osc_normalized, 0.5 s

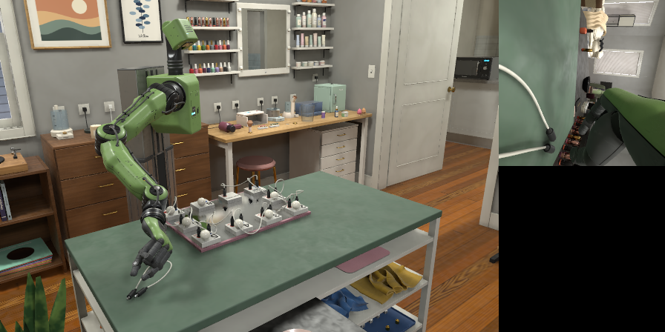R 340 -814 896, -24 -81 -54, 95 -32 6, 12, tips 15 28 124, 15 66 125, 6 44 74, -10 40 66. Base. Camera 844 -1531 1415, -29 91 -29, 96 29 -2

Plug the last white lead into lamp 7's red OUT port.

[0.030, 0.166, -0.102, 0.048, -0.025, 0.000, 0.84, 0.000, 0.010, 0.000, 0.001, -0.006, -0.001, 0.001, -0.006, 0.002, 0.000, 0.005, 0.003, 0.000, 0.000, 0.000]
